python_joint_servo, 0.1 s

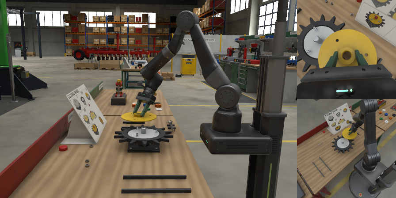R joints 26 39 94 48 45 75, 519 -141 143, 41 39 -82, 69 -72 1, 54. Torso joints 496. Base. Camera 491 1293 510, -2 -98 -19, -100 2 1
arm.servo_j([0.455, 0.672, 1.640, 0.845, 0.788, 1.314])
arm.gripper.move(0.054)
torso.move(0.496)
base.move(0.000, 0.000, 0.000)

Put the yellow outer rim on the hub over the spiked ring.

arm.servo_j([0.357, 0.619, 1.741, 0.917, 0.682, 1.364])
arm.gripper.move(0.045)
